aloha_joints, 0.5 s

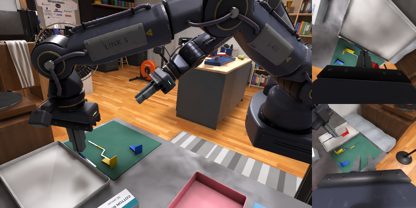R joints -60 71 -13 69 -47 7 52, 494 383 133, 53 56 -63, 73 -69 0, 18. L joints 41 49 -2 45 -6 73 69, 505 620 76, 8 -12 -99, 93 36 3, 2. Torso joints 541. Camera 155 846 356, 47 -79 -39, -85 -52 4
[0.710, 0.859, -0.034, 0.785, -0.108, 1.272, 1.210, 0.02, -1.051, 1.246, -0.225, 1.207, -0.818, 0.121, 0.914, 0.17, 0.541]

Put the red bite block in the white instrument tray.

[0.756, 1.001, -0.072, 0.578, -0.048, 1.284, 1.482, 0.00, -1.051, 1.245, -0.225, 1.207, -0.818, 0.122, 0.914, 0.17, 0.541]
